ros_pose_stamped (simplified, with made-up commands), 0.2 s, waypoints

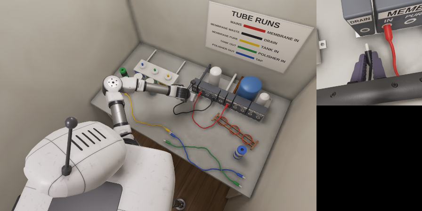R 750 -182 880, 45 -16 -88, -33 -94 0, 13. Base. Camera 105 -271 1993, 43 22 -87, 20 -97 -15
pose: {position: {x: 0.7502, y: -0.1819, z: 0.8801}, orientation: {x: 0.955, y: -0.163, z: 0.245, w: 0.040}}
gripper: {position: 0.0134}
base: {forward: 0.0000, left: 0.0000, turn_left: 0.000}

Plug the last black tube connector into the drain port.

pose: {position: {x: 0.7573, y: -0.1865, z: 0.8741}, orientation: {x: 0.952, y: -0.179, z: 0.244, w: 0.044}}
gripper: {position: 0.0000}
base: {forward: -0.0001, left: 0.0001, turn_left: 0.000}
